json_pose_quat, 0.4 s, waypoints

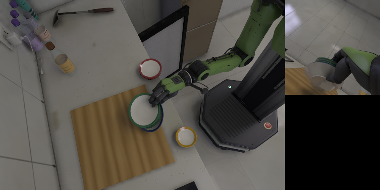R 585 -142 537, 85 0 -52, 52 -1 85, 27, tips 15 19 124, 24 61 125, 6 61 124, -10 43 55. Base. Camera 714 123 1254, -14 -41 -90, -84 53 -11
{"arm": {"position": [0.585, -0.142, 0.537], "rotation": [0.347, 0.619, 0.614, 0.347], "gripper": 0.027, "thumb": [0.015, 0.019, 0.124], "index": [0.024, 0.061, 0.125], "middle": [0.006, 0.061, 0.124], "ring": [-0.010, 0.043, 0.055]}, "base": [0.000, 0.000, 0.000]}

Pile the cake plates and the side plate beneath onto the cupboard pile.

{"arm": {"position": [0.507, -0.169, 0.550], "rotation": [0.352, 0.589, 0.624, 0.374], "gripper": 0.011, "thumb": [0.018, 0.047, 0.116], "index": [0.022, 0.050, 0.120], "middle": [0.006, 0.052, 0.119], "ring": [-0.010, 0.043, 0.056]}}
